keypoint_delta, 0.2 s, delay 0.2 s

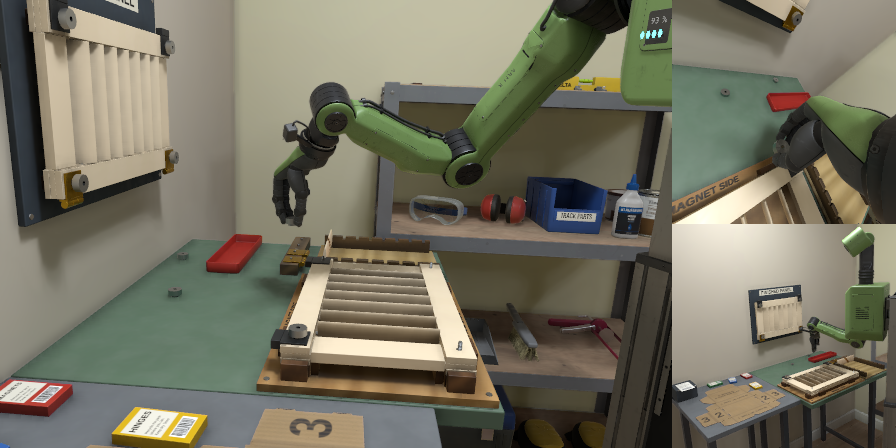R -73 211 927, 4 100 -3, -61 5 79, 18, tips 15 29 124, 23 63 125, 6 62 125, -10 43 56. Base. Camera 364, 1 23 97, 100 -4 0

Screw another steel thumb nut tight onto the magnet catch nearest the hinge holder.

R534541546482501511511499494t500512497i500494498m500495498r500500500 B500500500
